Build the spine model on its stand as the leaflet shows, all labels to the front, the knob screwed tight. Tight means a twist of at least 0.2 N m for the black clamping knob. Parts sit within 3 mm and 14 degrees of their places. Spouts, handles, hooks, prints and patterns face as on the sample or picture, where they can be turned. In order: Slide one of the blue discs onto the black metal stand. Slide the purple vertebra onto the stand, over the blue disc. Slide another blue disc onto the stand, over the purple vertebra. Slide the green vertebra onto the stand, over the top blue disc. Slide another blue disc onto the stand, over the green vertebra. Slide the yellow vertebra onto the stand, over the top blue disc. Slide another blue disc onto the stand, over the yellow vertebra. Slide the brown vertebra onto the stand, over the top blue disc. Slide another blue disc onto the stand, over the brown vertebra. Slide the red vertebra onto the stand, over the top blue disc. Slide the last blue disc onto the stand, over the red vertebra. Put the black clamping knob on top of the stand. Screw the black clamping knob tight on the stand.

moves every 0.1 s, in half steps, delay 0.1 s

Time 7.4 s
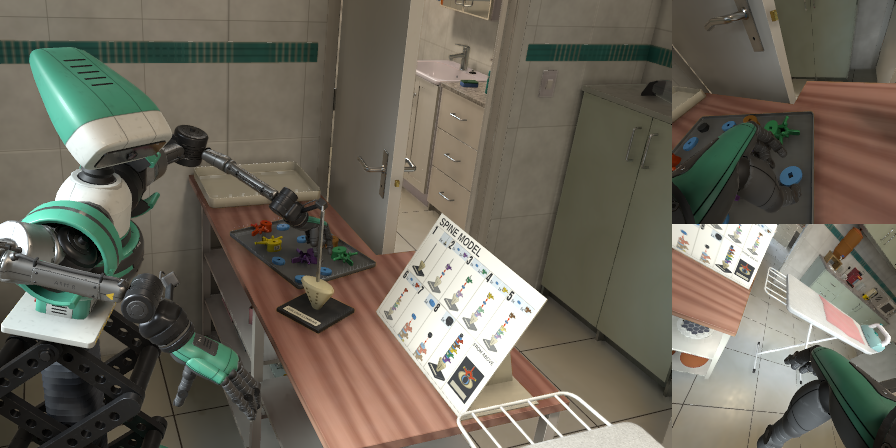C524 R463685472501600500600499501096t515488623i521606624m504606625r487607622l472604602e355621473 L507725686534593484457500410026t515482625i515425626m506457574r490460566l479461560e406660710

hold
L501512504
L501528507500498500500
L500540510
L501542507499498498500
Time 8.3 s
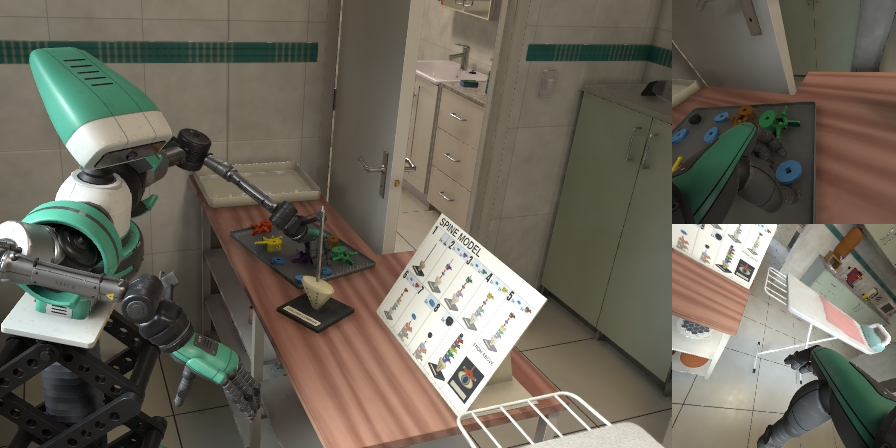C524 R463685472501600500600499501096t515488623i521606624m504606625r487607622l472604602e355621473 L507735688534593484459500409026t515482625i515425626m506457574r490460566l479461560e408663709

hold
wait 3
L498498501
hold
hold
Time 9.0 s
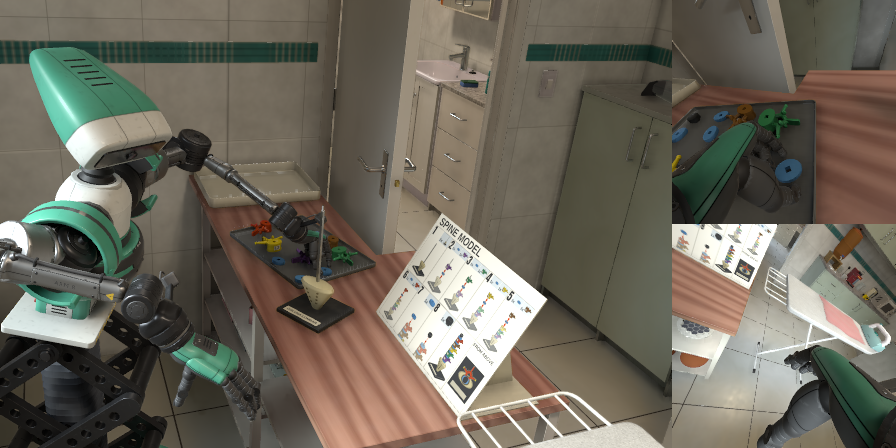C524 R463685472501600500600499501096t515488623i521606624m504606625r487607622l472604602e355621473 L507736688534593484459500409026t515482625i515425626m506457574r490460566l479461560e408663709

hold
L501500502
L501502502
L500504500
hold
L499504498
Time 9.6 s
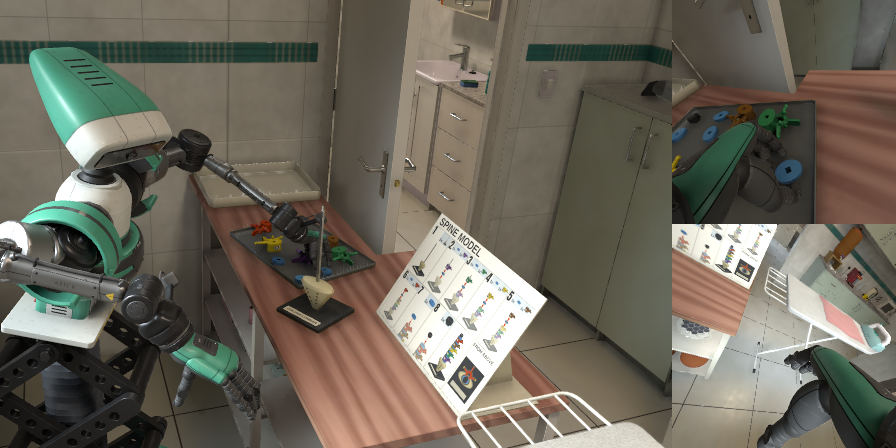C524 R463685472501600500600499501096t515488623i521606624m504606625r487607622l472604602e355621473 L507736688534593484459500409026t515482625i515425626m506457574r490460566l479461560e408663709

L500504500
L500504500
L500504500
hold
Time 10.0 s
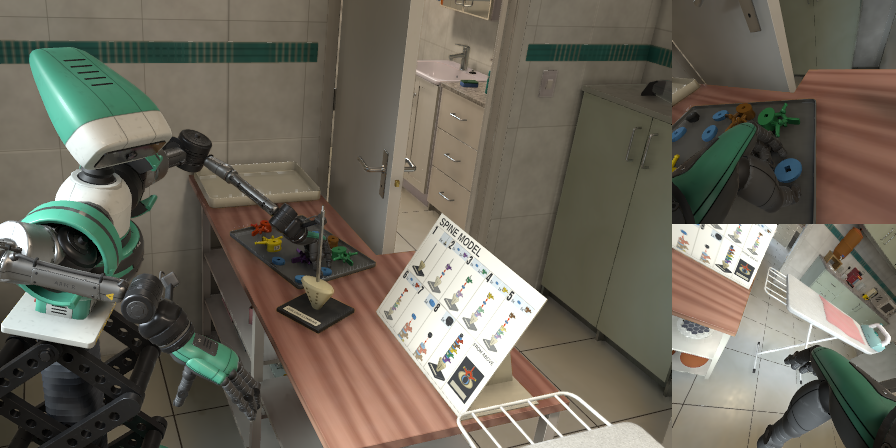C524 R463685472501600500600499501096t515488623i521606624m504606625r487607622l472604602e355621473 L507737688535593484459500409026t515482625i515425626m506457574r490460566l479461560e408663709

hold
hold
hold
L500504500t499501500
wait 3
Lt500494500i500506500
Lt500489500i500511500
Lt500494499i500506499r500500499l500500499
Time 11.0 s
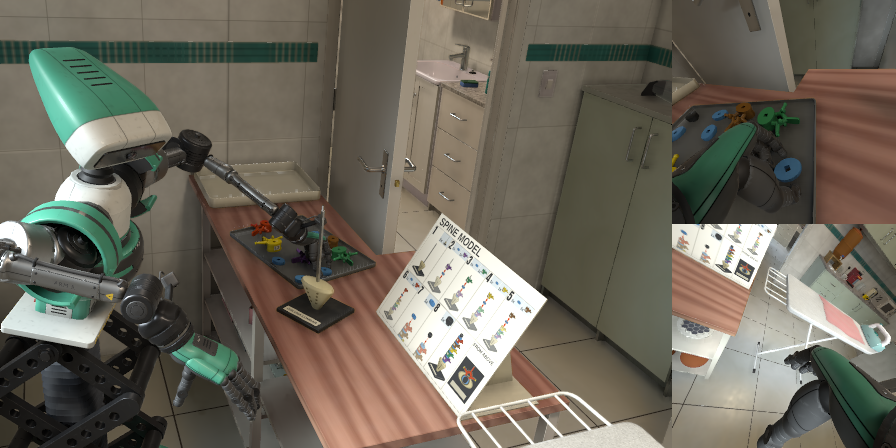C524 R462685472501600500600499501096t515488623i521606624m504606625r487607622l472604602e355621473 L507737688534592484459500409025t515481625i515426626m506457574r490460566l479461560e408663709

Lt500487497i501511497m500500497r500500497l500500497
Lt501483495i502516495l501500497
Lt500484496i501514496m500500497r500500497
Lm500500497r500500497l501499498
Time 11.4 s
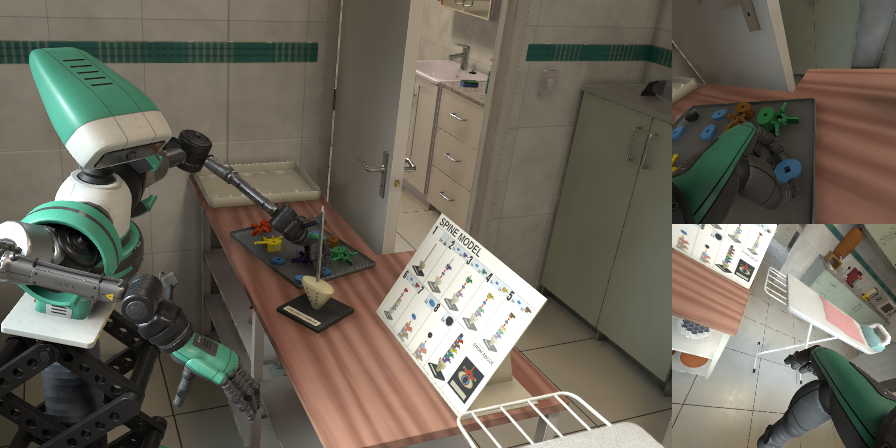C524 R462685472501600500600499501096t515488623i521606624m504606625r487607622l472604602e355621473 L507737688534592484459500409015t516474624i516433625m506457572r490460564l479461557e408663709

Lm500500497r500500497l501500498
Lm500500497r500500497l500500498
Lm500500497r500500497l500500498
hold
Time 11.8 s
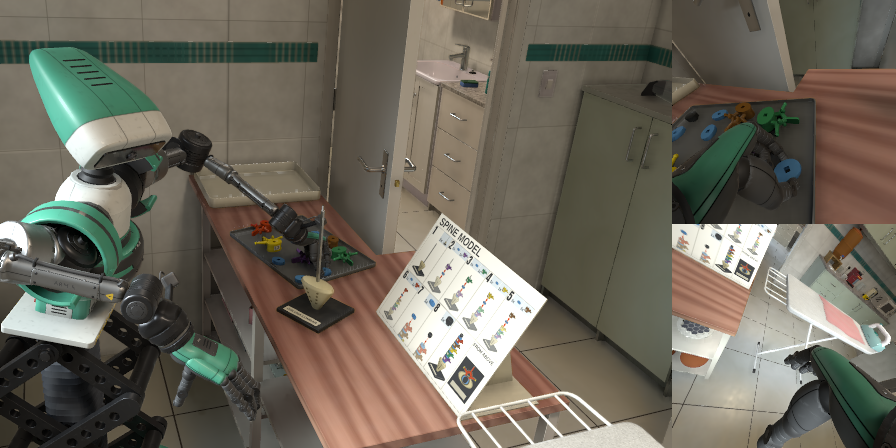C524 R462685472501600500600499501096t515488623i521606624m504606625r487607622l472604602e355621473 L507737688535592484459500409014t516474624i515433625m506456568r490460561l479460555e409663709

L498492501t500488498i502511498m500500497r500499497l500499498
L498478501t499490498i502509498m500500497l500499498
L500448500t499495499i501505499l500499498
L500418497500504500500t500498499i501503499m500499500r499498500l500499500
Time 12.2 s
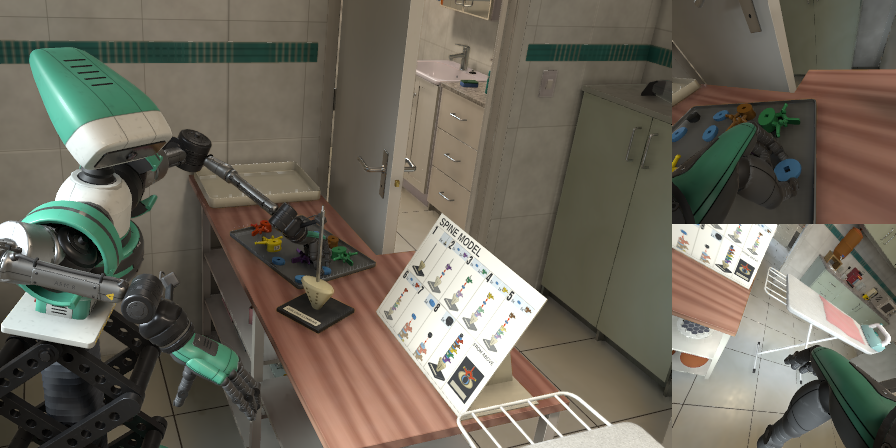C524 R463685472501600500600499501096t515488623i521606624m504606625r487607622l472604602e355621473 L507736688534593484459500409015t515474624i515433625m506456564r490459557l478459552e408663709

L499394488500508500500i500503499m500499502r500499501l500500501
L495382478501510502500m500500503r500499502l501501502
L495376468501512502500
L494376464500512500500
